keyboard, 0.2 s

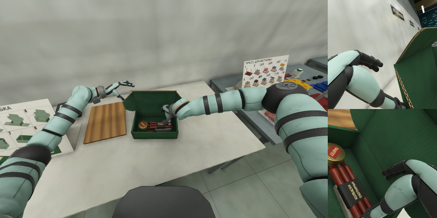R 11 492 381, -8 100 4, -43 -7 90, 81, tips 13 -9 104, 18 89 104, 3 88 106. L -192 390 467, 76 64 8, -41 57 -71, 79, tips 16 5 104, 17 -87 105, 3 -86 105. Base. Head 0 43. Camera 1409, 0 74 67, 100 0 0

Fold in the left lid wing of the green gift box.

R> d27 r34 s11 i3 q5 j13 thumb 0 1 0 index 0 -2 0 L> d1 r1 thumb -1 1 0
